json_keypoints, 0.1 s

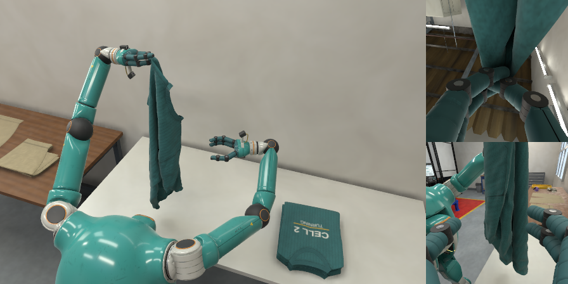R 494 -169 468, -36 93 -2, 93 36 2, 80, tips 0 -53 146, 12 44 146, -12 44 146. L 449 54 846, -19 -97 17, 98 -19 1, 0, tips 0 -7 141, 12 6 144, -12 -3 148. Base. Camera -549 -499 1319, 76 24 -60, 32 -95 2
{"right": {"points": [537.4, -280.7, 470.8, 447.2, -187.2, 467.5, 540.3, -150.8, 469.3], "thumb": [0.0, -53.3, 145.5], "index": [11.5, 43.8, 146.5], "middle": [-11.5, 43.8, 146.5]}, "left": {"points": [471.8, 170.0, 825.0, 459.1, 52.1, 846.0, 439.4, 55.9, 845.8], "thumb": [0.0, -6.6, 140.7], "index": [11.5, 6.3, 143.5], "middle": [-11.5, -2.6, 147.8]}, "base": [0.0, 0.0, 0.000]}

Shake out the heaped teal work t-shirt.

{"right": {"points": [542.7, -250.5, 471.9, 456.3, -157.9, 469.6, 530.3, -124.5, 471.4], "thumb": [0.0, -44.3, 145.5], "index": [11.5, 31.8, 146.5], "middle": [-11.5, 31.8, 146.5]}, "left": {"points": [471.7, 170.1, 825.1, 458.9, 52.2, 846.1, 439.3, 56.0, 846.0], "thumb": [0.0, -23.1, 129.7], "index": [11.5, 20.9, 134.4], "middle": [-11.5, 20.1, 133.4]}, "base": [0.0, -0.1, 0.000]}
